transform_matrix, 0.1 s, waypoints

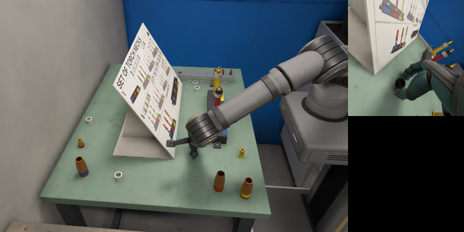R 497 180 18, 0 0 -100, -1 -100 0, 34, tips 13 16 104, 20 63 105, 5 63 105. Base. Camera 515 743 627, 6 -76 -64, -100 -8 0
matrix: 1.000 -0.007 0.002 0.497 -0.007 -1.000 0.002 0.180 0.002 -0.002 -1.000 0.018; gripper: 0.034; thumb: 0.013 0.016 0.104; index: 0.020 0.063 0.105; middle: 0.005 0.063 0.105
base: 0.000 0.000 0.000

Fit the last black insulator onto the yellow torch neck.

matrix: 1.000 -0.007 0.015 0.497 -0.007 -1.000 0.000 0.180 0.015 0.000 -1.000 0.017; thumb: 0.013 0.015 0.104; middle: 0.005 0.063 0.104
base: 0.000 -0.001 0.000
